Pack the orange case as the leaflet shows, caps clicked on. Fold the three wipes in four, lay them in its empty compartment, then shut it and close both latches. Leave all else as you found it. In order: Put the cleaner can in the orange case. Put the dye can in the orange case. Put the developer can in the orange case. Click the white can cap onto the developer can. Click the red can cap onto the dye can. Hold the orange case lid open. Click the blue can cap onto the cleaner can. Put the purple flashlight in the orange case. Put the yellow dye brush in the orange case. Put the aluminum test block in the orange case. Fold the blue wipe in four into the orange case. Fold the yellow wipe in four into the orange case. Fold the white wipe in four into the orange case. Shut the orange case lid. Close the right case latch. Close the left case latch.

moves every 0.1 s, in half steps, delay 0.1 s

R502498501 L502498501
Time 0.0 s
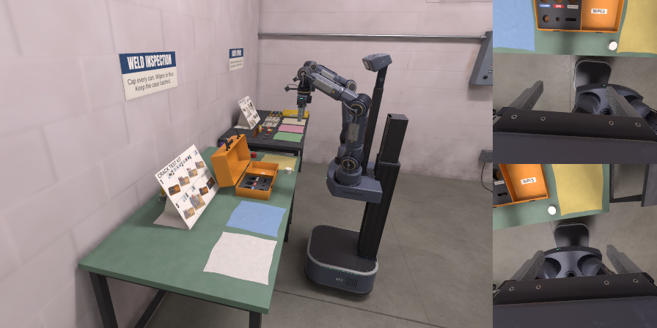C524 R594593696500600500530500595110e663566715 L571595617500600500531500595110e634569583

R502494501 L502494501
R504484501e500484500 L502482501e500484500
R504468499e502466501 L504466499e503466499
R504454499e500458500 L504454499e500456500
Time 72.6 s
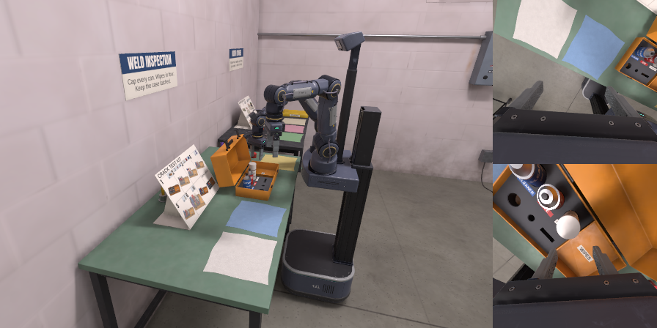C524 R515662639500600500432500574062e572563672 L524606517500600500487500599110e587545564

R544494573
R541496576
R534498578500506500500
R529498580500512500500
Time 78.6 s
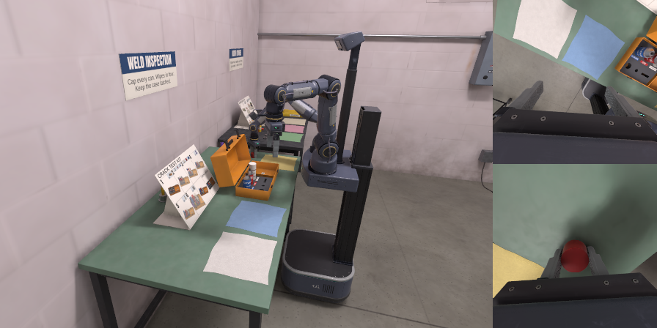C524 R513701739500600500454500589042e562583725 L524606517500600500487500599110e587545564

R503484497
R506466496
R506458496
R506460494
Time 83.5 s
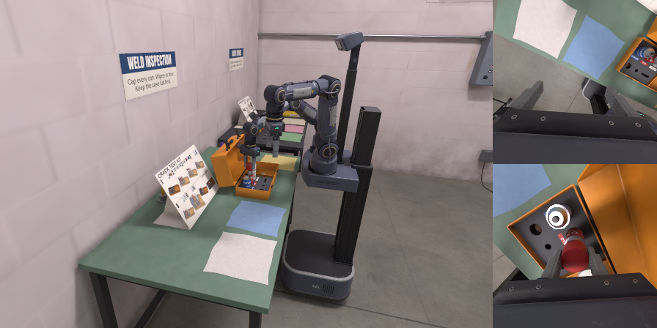C524 R504669613500600500421500561043e563581656 L524606517500600500487500599110e587545564

R502512501
R502512501500500500496
R503512503500500500509
R503510503
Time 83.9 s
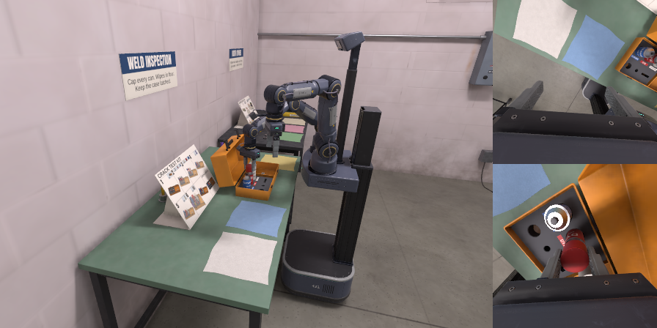C524 R503672613500600500421500561043e562583655 L524606517500600500487500599110e587545564

R502510501
R502510501
R502508501
R502506501
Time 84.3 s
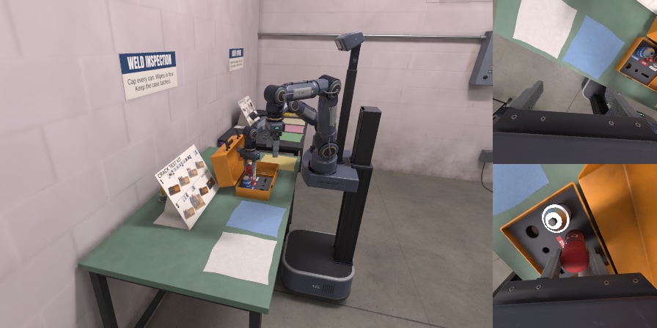C524 R503674613500600500421500561043e562584655 L524606517500600500487500599110e587545564

R502504501
hold
R503502503
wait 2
R504504501500500500506
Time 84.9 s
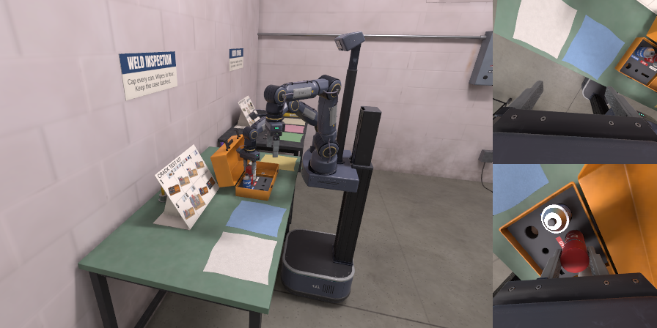C524 R503675613500600500421500561043e562584655 L524606517500600500487500599110e587545564

R504508501
R504510501
R504512501500500500500
R504514501
R504516501
R504518501
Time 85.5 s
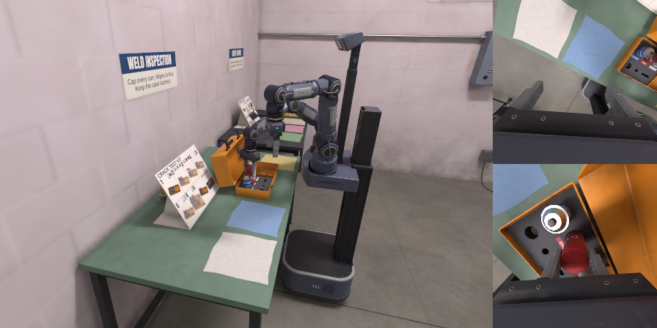C524 R503675613500600500421500561043e562585655 L524606517500600500487500599110e587545564

R503520503
R503522503
R504522501
hold
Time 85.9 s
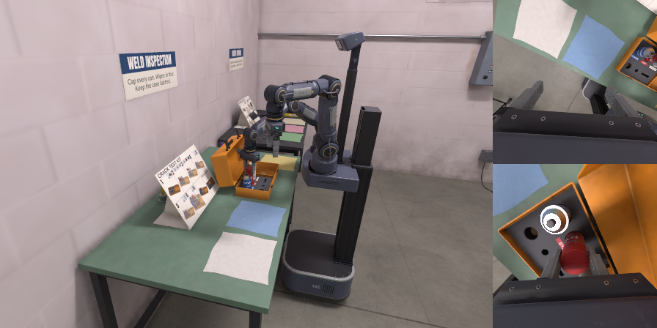C524 R503676613500600500421500561043e561585655 L524606517500600500487500599110e587545564

hold
R505516504
hold
R503514503500500500508
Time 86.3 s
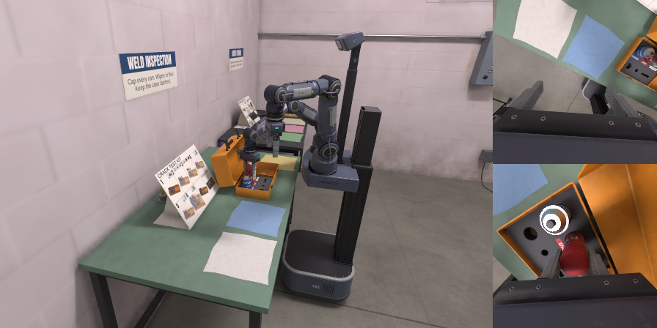C524 R503677613500600500421500561043e561585655 L524606517500600500487500599110e587545564

R504510501
R504504501
R504500501
R504494501
R504488501
